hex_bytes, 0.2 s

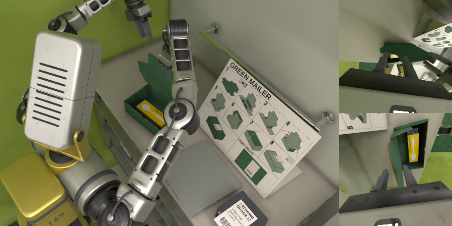R 13 782 826, -5 98 19, -69 10 -71, 40. L -91 747 981, 27 93 -25, 58 -36 -73, 40. Base. Camera 1036, 0 78 63, 100 0 0

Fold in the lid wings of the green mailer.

800800800800800800A2E84C7107F77C47DE456A2E800800800
